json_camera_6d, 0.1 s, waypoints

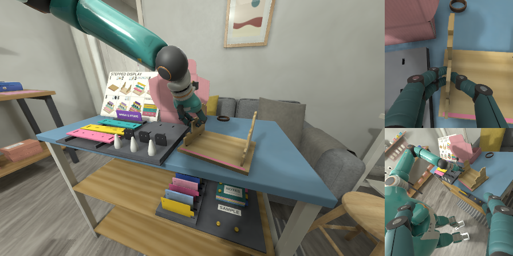R 262 -158 -35, -64 29 72, 77 21 60, 126, tips 0 -75 146, 12 74 147, -12 74 147. L 10 -17 477, 24 54 81, 88 24 -42, 0, tips 0 9 145, 12 -8 146, -12 -8 146. Base. Head 46 23. Camera 253, 0 -92 -40
{"right": {"position": [0.262, -0.158, -0.035], "rotation": [-0.020, -0.933, 0.360, 0.772, 0.214, 0.598], "gripper": 0.126, "thumb": [0.000, -0.075, 0.146], "index": [0.012, 0.074, 0.147], "middle": [-0.012, 0.074, 0.147]}, "left": {"position": [0.010, -0.017, 0.477], "rotation": [0.416, -0.809, 0.416, 0.878, 0.238, -0.415], "gripper": 0.000, "thumb": [0.000, 0.009, 0.145], "index": [0.012, -0.008, 0.146], "middle": [-0.012, -0.008, 0.146]}, "base": [0.000, 0.000, 0.000], "head": [0.800, 0.409]}

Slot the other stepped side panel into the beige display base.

{"right": {"position": [0.262, -0.158, -0.035], "rotation": [-0.018, -0.933, 0.360, 0.774, 0.215, 0.596], "gripper": 0.126, "thumb": [0.000, -0.075, 0.146], "index": [0.012, 0.074, 0.147], "middle": [-0.012, 0.074, 0.147]}, "left": {"position": [0.010, -0.013, 0.479], "rotation": [0.416, -0.808, 0.417, 0.878, 0.238, -0.415], "gripper": 0.000, "thumb": [0.000, -0.012, 0.133], "index": [0.012, 0.009, 0.138], "middle": [-0.012, 0.008, 0.138]}, "base": [-0.001, 0.000, 0.000], "head": [0.800, 0.409]}
